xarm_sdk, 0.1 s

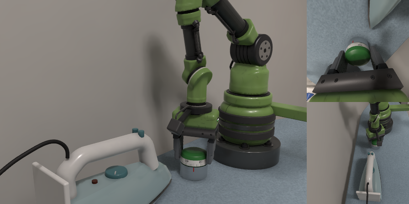R 182 -25 932, 0 0 -100, 42 -91 0, 60. Camera 722 374 1221, -69 -68 -25, -70 72 0
arm.set_servo_cartesian([182.2, -24.9, 931.7, 179.9, 0.1, 24.9])
arm.set_gripper_position(546)

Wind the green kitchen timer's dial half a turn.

arm.set_servo_cartesian([182.2, -24.9, 930.7, 179.9, 0.1, 24.7])
arm.set_gripper_position(456)
